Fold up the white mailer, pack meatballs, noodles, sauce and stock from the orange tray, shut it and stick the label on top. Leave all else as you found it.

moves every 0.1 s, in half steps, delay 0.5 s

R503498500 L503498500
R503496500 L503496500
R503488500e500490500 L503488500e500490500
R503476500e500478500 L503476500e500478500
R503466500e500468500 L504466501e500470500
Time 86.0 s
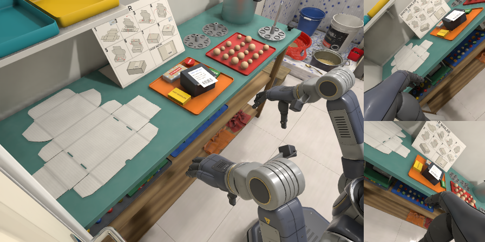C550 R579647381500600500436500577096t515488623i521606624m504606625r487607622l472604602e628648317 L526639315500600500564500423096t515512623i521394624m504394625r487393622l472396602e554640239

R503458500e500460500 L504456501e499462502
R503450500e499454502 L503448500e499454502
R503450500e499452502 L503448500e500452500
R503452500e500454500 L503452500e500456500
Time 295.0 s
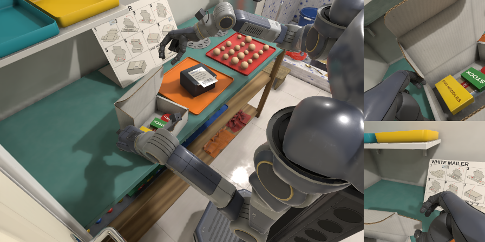C550 R490628431457576452423496563036t515522624i523572625m506572625r490541566l479539560e606617451 L468661359495597524582518445078t515499624i524406625m506407625r490460565l479460558e550654297

R478522489500498497500
R485522487
R489520485500500500500
R490518487
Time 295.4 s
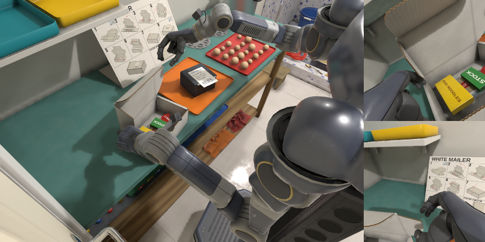C550 R490628430457576451423497563036t515522624i523572625m506572625r490541566l479539560e605617451 L468661359495597524582518445078t515499624i524405625m506407625r490460565l479460558e550654297

R495512491
hold
hold
Rt500503500i500496500m500496500
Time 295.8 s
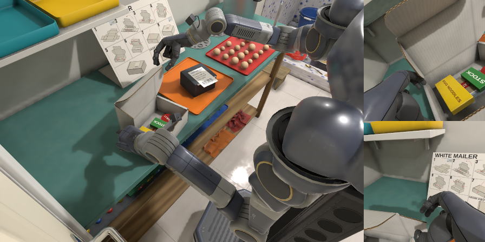C550 R486633428459577450421499562036t515522624i523572625m506572625r490541566l479539560e601618450 L468661359495597524582518445078t515499624i524405625m506407625r490460565l479460558e550654297

Rt500504500i500495500m500495500
Ri500495500m500495500
Rt500503500i500495500m500495500
Rt500503500i500495500m500495500
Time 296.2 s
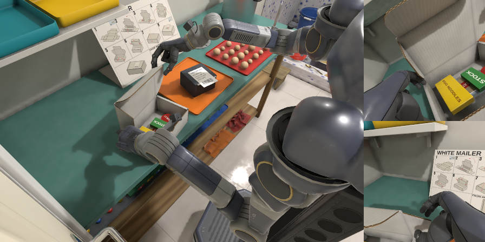C550 R485635426459577450422499562036t515522624i523572625m506572625r490541566l479539560e601620450 L468661359495597524582518445078t515499624i524405625m506407625r490460565l479460558e550654297

Rt500503500i500495500m500495500
Rt500504500i500495500m500495500
Ri500495500m500495500
Rt499504500i500495500m500494500
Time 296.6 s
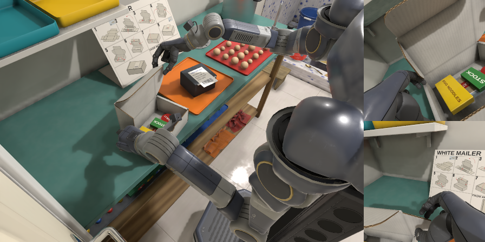C550 R485635426459577450422499562026t515526624i523566625m506566625r490541566l479539560e601620450 L468661359495597524582518445078t515499624i524405625m506407625r490460565l479460558e550654297

Rt499504500i500495500m500494500
Rt500504500i500494500m500494500
Rt500504500i500494499m500495499
Rt500504500m500499499
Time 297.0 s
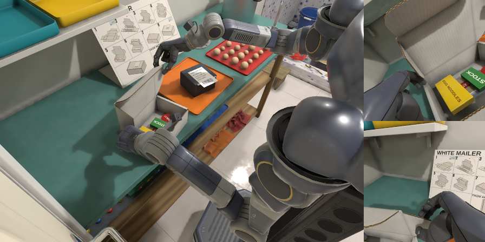C550 R485635426459577450422499562015t516530624i523560626m506559626r490541566l479539560e601620450 L468661359495597524582518445078t515499624i524405625m506407625r490460565l479460558e550654297

Rt500504500i500497500
hold
Rt500504499i499498499m500496499
R501500498500502500500t501509497i499496497m499493497r500500497l500500498
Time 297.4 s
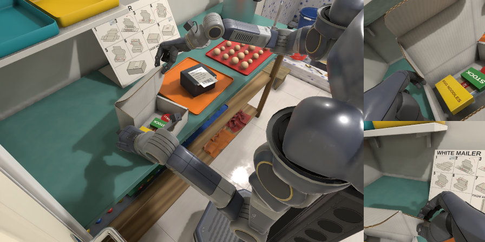C550 R485635426459577450422499562004t515534624i523553625m506553626r490541566l479539560e601620450 L468661359495597524582518445078t515499624i524405625m506407625r490460565l479460558e550654297

R508502494496514502500t501513495i498494497m499492496l501500497
R515502489493528505500r500500497e512532479
R517502486493534505500i498493498m500492497r500500497l501500497e510540469
R517502483492534506500e503546461
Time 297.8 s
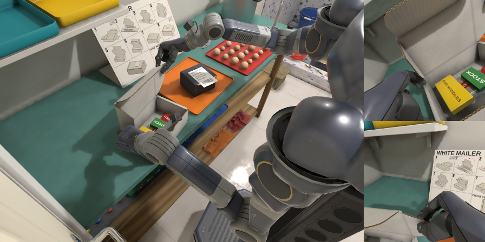C550 R485635426459577450422499562001t515537624i524551626m506553625r490541566l479539560e601620450 L468661359494597524582518445078t515499624i524405625m506407625r490460565l479460558e550654297

R514502480494534508500t502512496r500500497l500500498
R511502478495534509500r499500497l500500498
R509502474495532509500
R507504472495532509500i499495497m498491495r500501497l500501498
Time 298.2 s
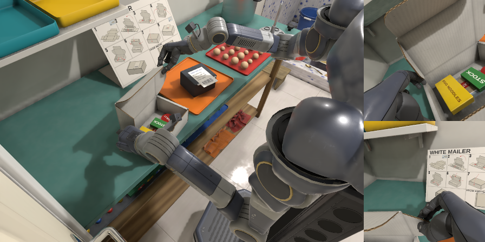C550 R487636425449574456434499575000t515538624i523551625m506552625r491540562l480539556e603626445 L468661359494597524582518445078t515499624i524405625m506407625r490460565l479460558e550655297

R504504470495534509500e477536453
R503504468496534507500
R500504469498532509500t503512496i499494498m500492496r499501499l500501499
R496504471498532509500
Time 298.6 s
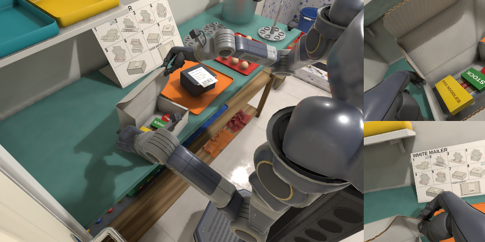C550 R490636422434568468456499590000t514538624i523550625m507553626r490540559l479539554e603637434 L468661359494597524582518445078t514499624i524405625m506407625r490460565l479460558e550655297

R496504471498532509500
R494504472500532510500i498492497m500493497r500502499l500501499
R493506474501532508500e450500485
R493504476501526508500t501509497i498494497m499496498r500501500
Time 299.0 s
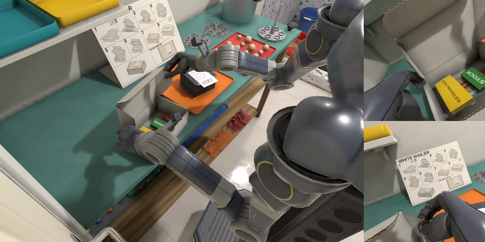C550 R491636418423562486481499598000t514538624i523551625m505551625r490541557l479540552e598644424 L468661359495597524582518445078t514499624i524405625m506407625r490460565l479460558e550654297

R495502488500508503500t500503499i499498499m499499499r500499500l500500501
R497502500500490497500t499499500i500501500m500501500l500499501
R498500509501478493500t500498500i500502500m500503500r500499500
R499500514502472491500t500497500i500503500m500504501
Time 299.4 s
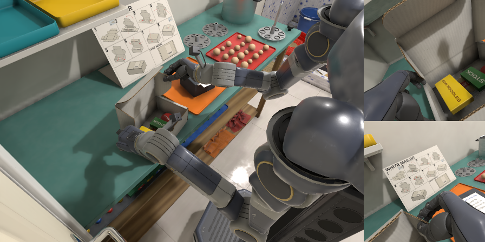C550 R490636414418556506507500600000t516538624i524552626m507550624r490543556l478542551e588646418 L468661359495597524582518445078t515499624i524405625m506407625r490460565l479460558e550654297

R500498516502470491500t500496500i500503500m500504500
R500498516499470492500t500488500i500513500m500514500r500500503l501500502e534492525
R499498517501470493500t500487500i501519499m500521500r500499504l501499506e530486533
R499498517502472491500t500491500i499517498m500520499r500499507l501499505
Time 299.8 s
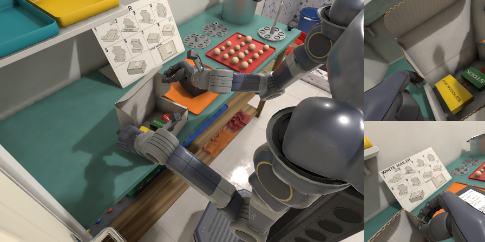C550 R490636414418557504505500600002t515536624i524554626m506552624r490542556l478541551e589646418 L468661359495597524582518445078t515499624i524405625m506407625r490460565l479460558e550654297

R499498517502472491500i500506499m500508500l500499502
R502496517501474493500i500499500m500499500r500499505l500500502
R513488516501484496500i500497501m500496501r500500502
R524478512m500497501r500500502
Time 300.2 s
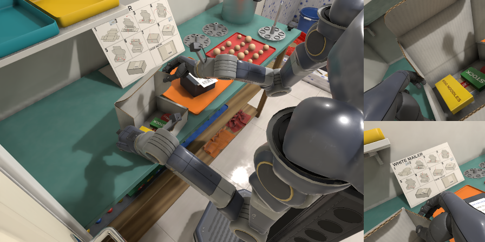C550 R490636417423562486482499598027t515525624i524567626m506567625r490541559l478540554e597645423 L468661359495597524582518445078t515499624i524405625m506407625r490460565l479460558e550655297

R529474509l501500501e517490511
R528474507
R516484506l500500501
hold
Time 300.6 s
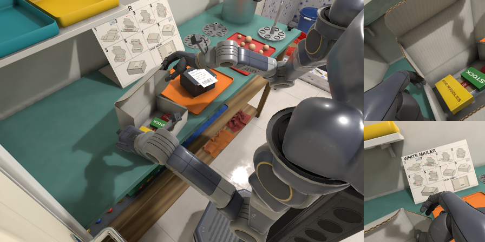C550 R491635420430566474465499593037t515522624i524573625m506574625r490540565l478540558e602641429 L468661359495597524582518445078t515499624i524405625m506407625r490460565l479460558e549655297

hold
hold
hold
R508486506503486503500t500495500i500505500m500504500
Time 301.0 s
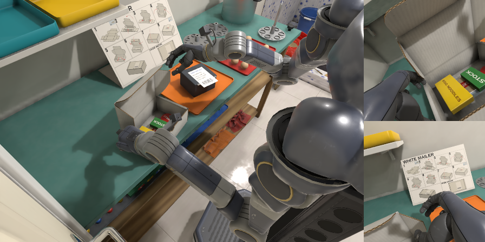C550 R496630422430566474464499593036t515522624i524572625m506572625r490540566l479540559e605640431 L468661359495597524582518445078t515499624i524405625m506407625r490460565l479460558e549655297

R514470514508474506500t500487500i500513500m500513500
R508466519510470510500t500484500i500516500m500516500
R492472519510466510500e536460535
R480476518510466510500e526450544
R476478517510466510500e516450544
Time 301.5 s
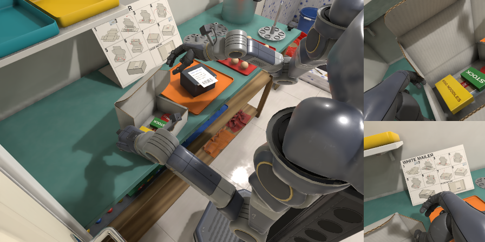C550 R497629422430566471460498592038t515521624i524573625m506573625r490540566l478540559e607639432 L468661359495597524582518445078t515499624i524405625m506407625r490460565l479460558e550655297

R472486516510466510500e507448542
R468492517510468510500
R469502516510466510500
R470512514510466510500
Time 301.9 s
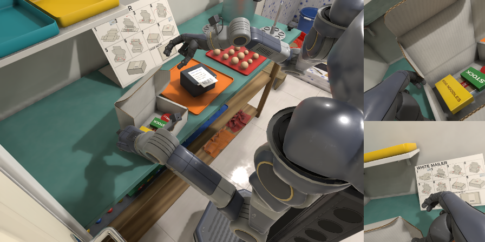C550 R496622426434563459439488579069t515505624i524589625m506589626r490540566l478540559e614630440 L468661359495597524582518445078t515499624i524405625m506407625r490460565l479460558e550655297

R472518516511468512500
R473524514512468510500
R475526511510466510500
R478526505510466510500
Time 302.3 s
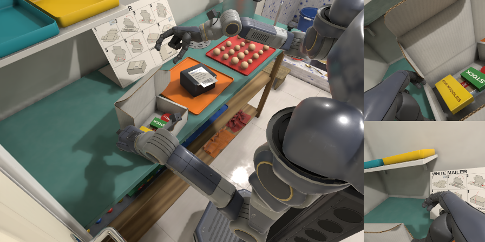C550 R489621430442562447422477559069t515505624i524589625m506589625r490540566l478540559e614618449 L468661359495597524582518445078t515499624i524405625m506407625r490460565l479460558e549655297

R477528502511466512500
R480530499511466512500
R482528490511466512500
R483526483512468510500
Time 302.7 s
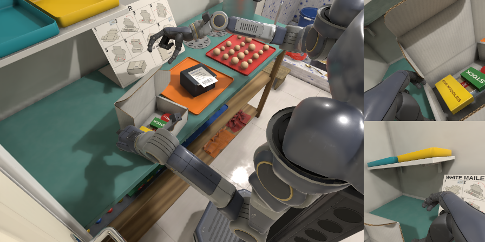C550 R484626433451562438413467536069t515505624i524589625m506589625r490540566l478540559e607620449 L468661359495597524582518445078t515499624i524405625m506407625r490460565l479460558e550655297

R486526473508478506500
R491522467505488504500
R498512477
hold
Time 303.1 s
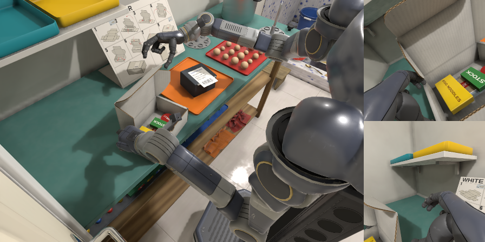C550 R479633432465564431410457506069t515505624i524589625m506589625r490540566l478540559e594624446 L468661359495597524582518445078t515499624i524405625m506407625r490460565l479460558e550655297

R500500500
hold
hold
hold
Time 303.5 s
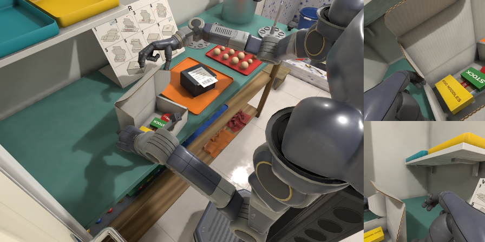C550 R478637427469565430411454497069t515505624i524589625m506589625r490540566l478540559e589626444 L468661359495597524582518445078t515499624i524405625m506407625r490460565l479460558e550655297

R510502488e513500500
R519502477e524506496
R520502472e524512493
R515502469
R510502466
R504500467
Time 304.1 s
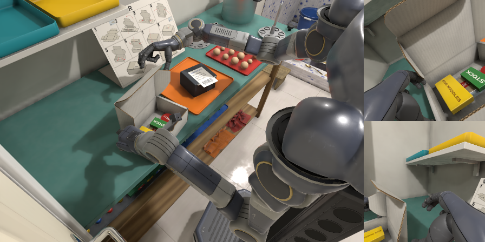C550 R478637427469565431411454497069t515505624i524589625m506589625r490540566l478540559e591626444 L468661359495597524582518445078t515499624i524405625m506407625r490460565l479460558e550654297

R498498467t501499500
R495500468
R493500471
R491498477t503499501
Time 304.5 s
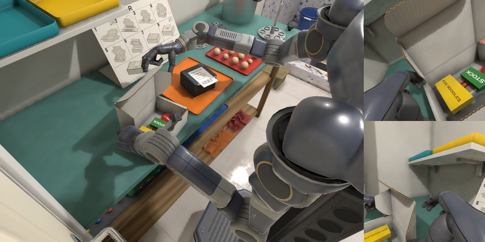C550 R482637421469565431411454497069t514505624i524589625m506589625r490540566l478540559e595628443 L468661359495597524582518445078t515499624i524405625m506407625r490460565l479460558e550655297

R491498485
hold
Rt503501500
R501500498
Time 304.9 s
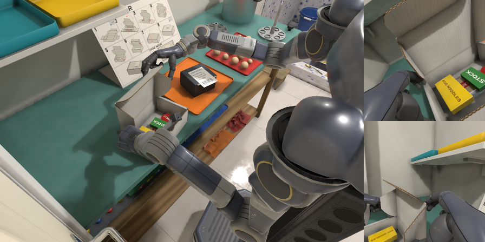C550 R481637414469565431411454497070t513504624i524589625m506589625r490540566l478540559e595630442 L468661359495597524582518445078t515499624i524405625m506407625r490460565l479460558e550655297

R503500497499500502500t503502500
R511506493497492513500
R520510488494486523500e505532468
R523514485491484526500e502532466
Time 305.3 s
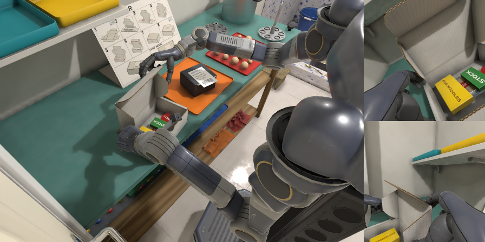C550 R480637412469565431411454497071t514503625i524589625m506589625r490540566l478540559e594630442 L468661359495597524582518445078t515499624i524405625m506407625r490460565l479460558e550655297

R524514486493482528500t501501500i500499500m500499500
R521514487492480525500t500501500m500499500
R519516490492478522500m500500499
R518516491495478522500t499501500i501497500m500501500
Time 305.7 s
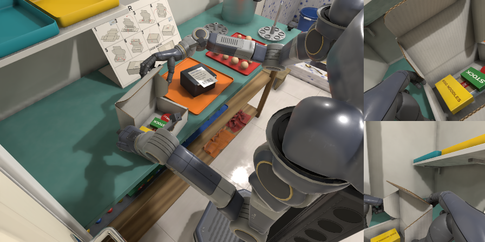C550 R483638411467560427416446494070t516504625i524590625m506589625r490540566l478540559e595634438 L468661359495597524582518445078t515499624i524405625m506407625r490460565l479460558e550654297

R516514490496480520500m500501500
R511508493497488513500t499501500i501495500
Rt499501500
Ri501495501
